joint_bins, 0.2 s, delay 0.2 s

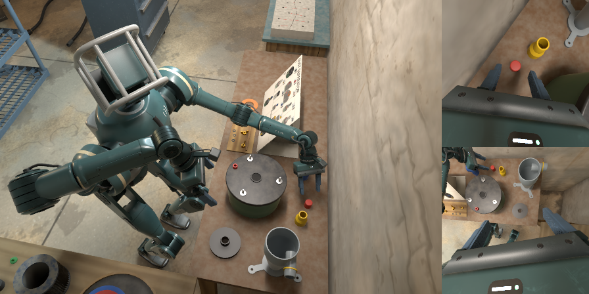R joints -15 141 50 109 -45 68 21, 408 -147 444, 38 22 -90, 51 -86 0, 110. L joints 55 22 -32 57 -118 74 -42, 665 190 83, 35 -46 -82, -80 -60 0, 57. Torso joints 307. Base. Camera 648 -552 1198, -28 55 -78, 90 44 -1

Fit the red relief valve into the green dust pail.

128 128 128 128 128 128 128 255 129 127 128 126 128 128 127 131 128 128 128 128
